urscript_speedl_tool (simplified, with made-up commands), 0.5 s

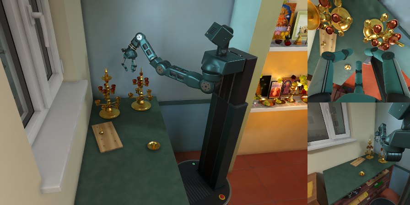R -152 635 1526, -2 100 0, 97 2 22, 35, tips 0 -26 152, 23 13 152, -22 13 152. Base. Camera 1019, 2 51 86, 100 -3 0

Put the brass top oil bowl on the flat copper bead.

speedl(in_tool([-0.179, -0.124, 0.094, 0.04, -0.01, -0.31]), a=5)
rq_move(193)
set_thumb([0.000, 0.000, 0.000])
set_index([0.000, 0.000, 0.000])
set_middle([0.000, 0.000, 0.000])
set_base([0.000, 0.000, 0.000])
